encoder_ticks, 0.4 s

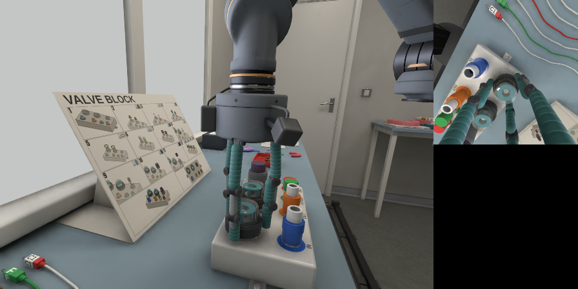R joints 2 -37 44 98 -12 45 36, 537 226 74, -1 0 -100, 21 98 0, 57. Torso joints 773. Camera 496 542 269, 27 -94 -22, -96 -28 3
2067,1622,2551,3159,1916,2558,2462,57,773

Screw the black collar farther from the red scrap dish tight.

2067,1622,2552,3159,1916,2558,2459,72,773
